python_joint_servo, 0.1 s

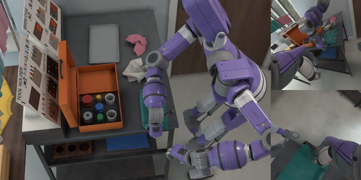R joints 81 -13 -90 71 57 -94 -3, 343 125 801, -3 -71 -71, 3 71 -71, 9, tips 15 39 125, 21 53 126, 4 72 125, -13 47 121. L joints 114 115 -115 122 117 -42 -66, 282 368 902, 6 -7 -100, -64 77 -9, 30, tips 15 -24 125, 21 -69 125, 4 -69 125, -12 -70 122. Torso joints 447. Base. Camera 551 1104 2507, -6 -58 -81, -99 13 -2
right.servo_j([1.415, -0.223, -1.578, 1.232, 0.989, -1.640, -0.051])
right.gripper.move(0.009)
right.move_thumb(0.015, 0.039, 0.125)
right.move_index(0.021, 0.053, 0.126)
right.move_middle(0.004, 0.072, 0.125)
right.move_ring(-0.013, 0.047, 0.121)
left.servo_j([1.985, 2.013, -2.012, 2.131, 2.039, -0.727, -1.147])
left.gripper.move(0.030)
left.move_thumb(0.015, -0.024, 0.125)
left.move_index(0.021, -0.069, 0.125)
left.move_middle(0.004, -0.069, 0.125)
left.move_ring(-0.012, -0.070, 0.122)
torso.move(0.447)
base.move(0.000, 0.000, 0.000)

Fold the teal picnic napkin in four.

right.gripper.move(0.000)
right.move_thumb(0.015, 0.045, 0.124)
right.move_index(0.021, 0.047, 0.124)
left.move_thumb(0.015, -0.024, 0.124)
left.move_index(0.021, -0.070, 0.125)
left.move_middle(0.004, -0.070, 0.125)
